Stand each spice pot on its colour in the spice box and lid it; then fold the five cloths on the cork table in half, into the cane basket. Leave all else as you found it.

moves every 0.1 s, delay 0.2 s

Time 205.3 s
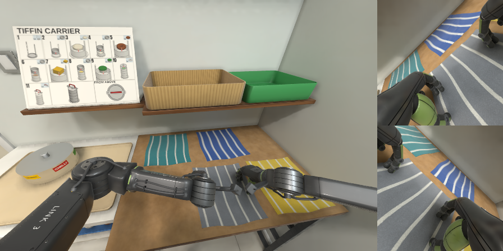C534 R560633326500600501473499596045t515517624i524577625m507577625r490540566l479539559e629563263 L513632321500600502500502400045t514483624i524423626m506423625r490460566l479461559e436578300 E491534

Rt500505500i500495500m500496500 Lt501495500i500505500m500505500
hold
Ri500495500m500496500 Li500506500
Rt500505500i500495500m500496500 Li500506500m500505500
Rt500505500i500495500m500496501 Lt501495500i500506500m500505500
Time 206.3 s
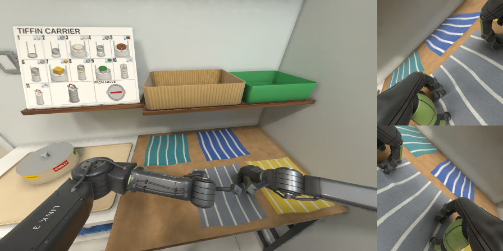C534 R560633326500600501473499596032t515518625i524564625m506566625r490540566l479539559e629563263 L513632321500600502500502400032t514482624i524435625m506435625r490460566l479461559e436578300 E491534

Ri500495500m500494500 Li500504500m500505500
Ri500495500m500494500 Li500505500m500505500
R500502500i500495500m500494500 Li500505500m500505500
Ri500495500m500494500 Li499505500m500505500
Ri500494500m500494500 Li499505500m500505500
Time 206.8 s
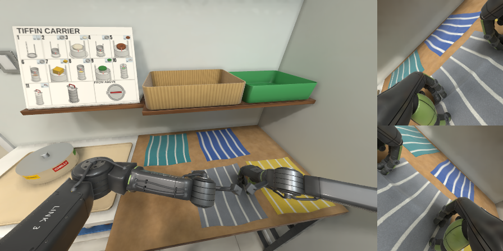C534 R559633326500600502473498596025t515517625i524557626m507557626r490540566l479539559e629563263 L513632321500600502500502400026t514483624i524441625m507442625r490460566l479461559e436578300 E491534

Ri500494500m500494500 Li500505500m500505500
Ri500494499m500494499 Li500505500m500505500
Rt500507499i500498499m500498499 Li500505500m500505500
Rt501520497i498494498m499494497r500500499l500500499 Li500505499m500506500
Rt502531492i497490495m498490494r500500497l501500497 Lt501490500i499503499m499503499
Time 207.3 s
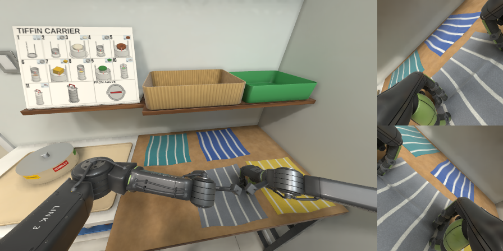C534 R560633326500600502473498596016t515518625i524549625m507549625r490540566l479539559e629563263 L513632321500600502500502400020t515483624i524448626m507449626r490460566l479461559e436578300 E491534

R499502500t504536488i496486494m498487492 Lt502477496i498508497m499507496r500500498l500500499
Rt503526490i496488495m500488494r500500497l501501497 Lt503466491i496512495m498512493r500500497l500500497
R499501500m500491495r500500497l501500498 Lt504465488i496514493m498513492
Rt503526490i497487494m499489494l500500498 Lt503474490i496512494m498511494r500500497
R499502500t503527489i496488494r500500497l500500498 L498503499t503474490r500500497l501499498
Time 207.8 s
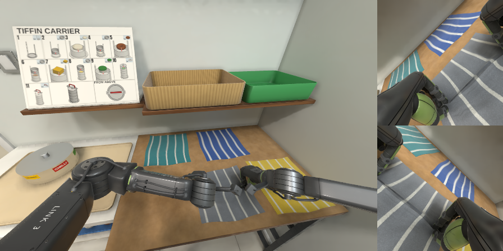C534 R559633326500600502473498596000t515533623i522544623m505544623r490540562l479540556e629563263 L513632321500600502500502400000t515469623i521455624m506457622r490460563l479460557e436578300 E491534

Rt503528489l500500498 Lt503474490l501499498
Rr500501497l500501498 Lt503473489r500500497l501499498
Rl500501498 L498504499t502472489m498510494l500500498
Lr500499497l500500498
Rr499501498l500501499 Ll500500498
Rl500501499 L498503499r500499498l500499498
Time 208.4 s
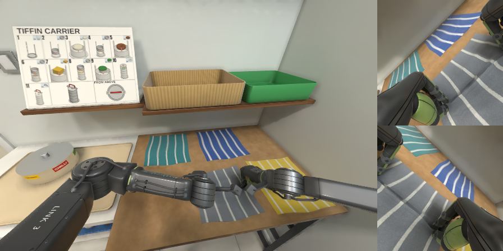C534 R559633326500600502473498596000t515533623i523544624m506544623r491541558l479541552e629563263 L513632321500600502500502400000t516467623i523455624m506457623r490460559l479460553e436578300 E491534

Lr500499499
Rr500502499 Lt502472489r500499499
hold
Lr499499499
hold
Lr500499499
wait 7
R499500500t503525490i497491495m499492494r500500501
Rt501514496i500504501m500503499r500499502l501499503
R500499500t500501500i502514501m501516501r500499505l501498507
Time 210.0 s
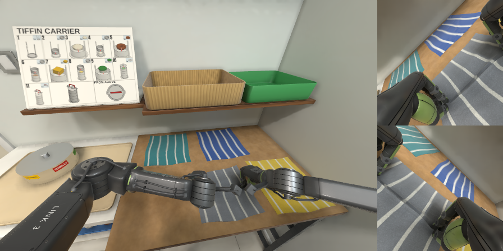C534 R559633326500600502473498596000t515534623i522545624m506544623r490543556l478542551e629563263 L513632321500600502500502400000t516467623i524455624m506457623r490457556l478459551e436578300 E491534

R500498500t500499501i503513501m501516502r500498505l500499505
R499497500t500485502i503525501m500522502l500499503
R499496500t500486501i501517500m500516501r500500502l500500502
R499495500498500500500t500491501i501509500m500509501r500500502
R499495501496499499500i500501500r500500502l500500502
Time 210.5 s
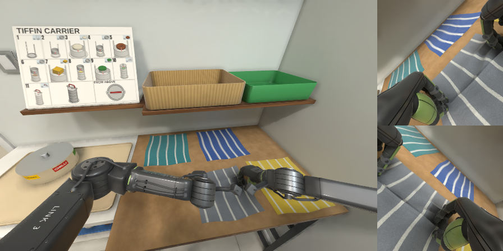C534 R559632325500600502473498596028t515526624i524570626m506568625r490541562l478540557e629563262 L513632321500600502500502400000t516467623i524455624m506457623r490457556l478459551e436578300 E491534

R499496501r500500502
R499497501499500500500r500500502
Rl501499501
R499499501r500499501
R499501500r500499501
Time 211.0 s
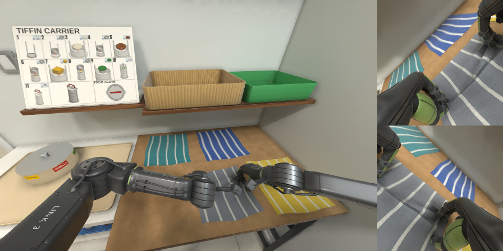C534 R559631326500600498473502596032t515523625i524571625m506570626r490541565l478539559e629562263 L513632321500600502500502400000t516467623i524455624m506457623r490457556l478459551e436578300 E491534

R499503500
hold
hold
hold
R499500499
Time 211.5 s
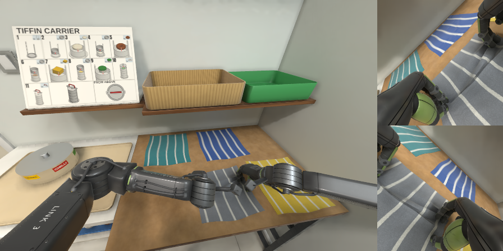C534 R559632326500600498473502596032t515523625i524571625m506570626r490540566l479539560e629563264 L513632321500600502500502400000t516467623i524455624m506457623r490457556l478459551e436578300 E491534

R499501499
R499502499
R499503500
R500503500
R500503499m500501500
hold
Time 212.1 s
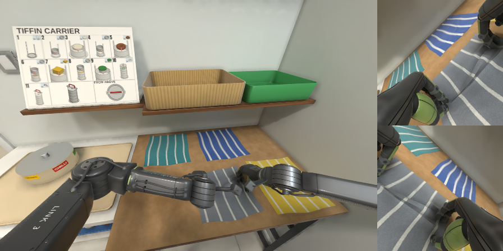C534 R559633326500600499472501596032t515523625i524570625m506569625r490540566l479539560e629563264 L513632321500600502500502400000t516467623i524455624m506457623r490457556l478459551e436578300 E491534

hold
hold
Ri499500500
Rt500500499
hold
Rm500502500
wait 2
Rt500502500m500499500
Rt501506499i500497499m500496499r500500498l500501498
Rt501511498i500495499m500494499r500500497l501500497
Rt501508499l501500497
Rt500504500i500497500m500498500r500500497l501500497
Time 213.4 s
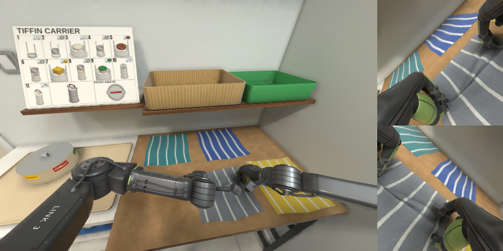C534 R559633326500600499472501596025t516529623i523569625m506568624r490540564l479539558e629563264 L513632321500600502500502400000t516467623i524455624m506457623r490457556l478459551e436578300 E491534

Rt499491502i500503501m500505501r500500502l500500502
Rr500500502l500500502
R500503498500500500500m500504501r500501503
R500503498501500500500i500503501m500502501r500500502l500500501
Rm500502501
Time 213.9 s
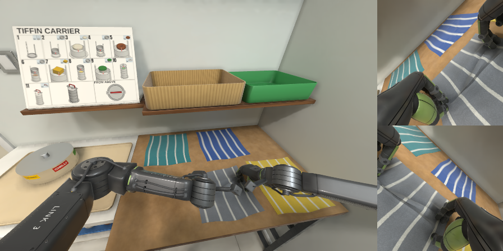C534 R559633326499600500472500596028t515526624i523569625m506569625r490540565l479539559e629563264 L513632321500600502500502400000t516467623i524455624m506457623r490457556l478459551e436578300 E491534

R500504499t500496501i501503501l500500501
Rt500495501
Ri501504501m500502501
Rt500494501
R500503499
Rt500493501m500503501
Ri501505501
Rt499493501
R500504499
hold
Rt499493501i500505501
Rt499501500i500497500m500496500
Rt500503500i500495500m500495500
R500503499t500504500i500494500m500495500
Rt500505500i500494500m500495500
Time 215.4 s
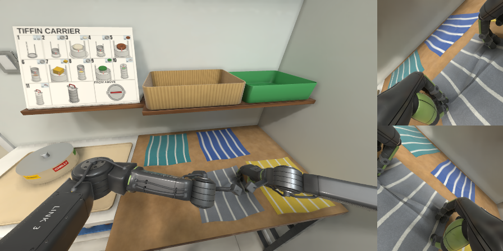C534 R559633326499600501472499596029t515525624i524569626m506569625r490540566l479539560e629563263 L513632321500600502500502400000t516467623i524455624m506457623r490457556l478459551e436578300 E491534

R500504498t500505500i500498499m500495500
Rt500504500m500495500
Rt500505500m500494500
Rm500495500
Rt500504500m500494500
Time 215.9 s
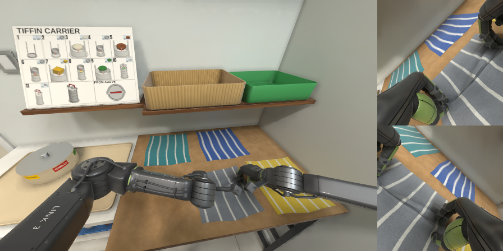C534 R559633326499600500472499596018t515530624i524566625m506561626r490540566l479539560e629563263 L513632321500600502500502400000t516467623i524455624m506457623r490457556l478459551e436578300 E491534

Rt500505500m500494500
R500503500t500506500m500494500
Rt500501499i500501500m500494499
Rm500494499
Rm500494499
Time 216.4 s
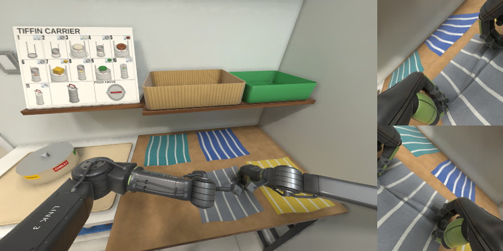C534 R559633326500600500472500596012t515532625i524566625m506553626r490540566l479539560e629563264 L513632321500600502500502400000t516467623i524455624m506457623r490457556l478459551e436578300 E491534

Rt500502500m500499500
Rt501514496i499497499m499496497r500500499l500500499
R500503499t503525491i499491498m499491494r500500497l500500497
Rt504532486i498487496m499487492l501500497
Rt503526488i499491497r500500497
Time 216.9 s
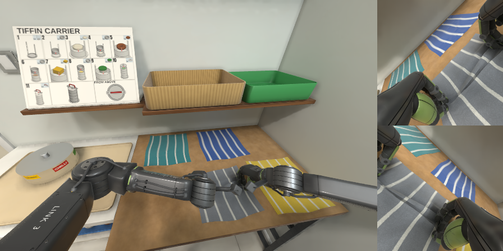C534 R559633326500600500472500596005t515536623i523563624m506549624r490540566l479539559e629563264 L513632321500600502500502400000t516467623i524455624m506457623r490457556l478459551e436578300 E491534

R499503499r500500497l501501497
Ri499495499m500486493
R500503499r500500497
R500504499500500500500t502522489r499500497l500500498
Rt502523489i499494498m499485492l500500498
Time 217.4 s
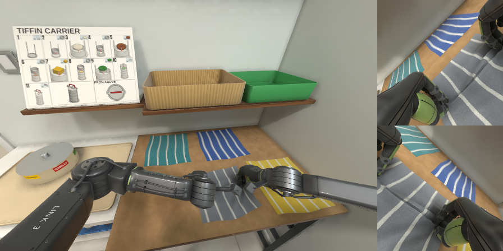C534 R559633326500600500472500596000t516543622i522556623m505549624r491540561l479540555e629563264 L513632321500600502500502400000t516467623i524455624m506457623r490457556l478459551e436578300 E491534

Rr500501498l500500498
R499503499r500501498l500501498
Rt502524489
R499504499r500501499
Rt502524488l500501499
Ri499493497m498484492r500502499
R499503499
hold
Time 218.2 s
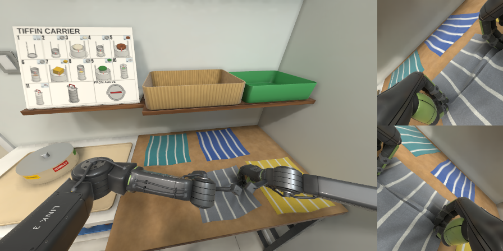C534 R560633327500600501472499596000t517543622i522556623m506549625r490542556l478542551e629563264 L513632321500600502500502400000t516467623i524455624m506457623r490457556l478459551e436578300 E491534

Rt502525488
Rr499501500
Ri499493497
Ri499492497
Rm497484491
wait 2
R499500498 L498499499
R499496498 L498495499
R499492499t501526487m497483490 L499492500
R499489500 L499489500
R499488499 L499488499
